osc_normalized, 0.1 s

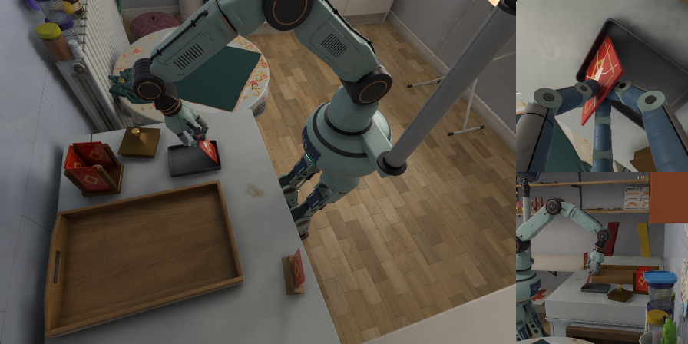R 495 -24 109, -34 2 -94, 94 -3 -35, 3, tips 0 -11 147, 6 5 147, -7 5 147. Base. Camera 509 526 775, -21 -49 -85, -96 28 7

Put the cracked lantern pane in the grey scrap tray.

[0.054, -0.002, -0.039, 0.000, 0.000, 0.000, 0.95, 0.000, 0.000, 0.000, 0.000, 0.000, 0.000, 0.000, 0.000, 0.000, 0.000, 0.000, 0.000]
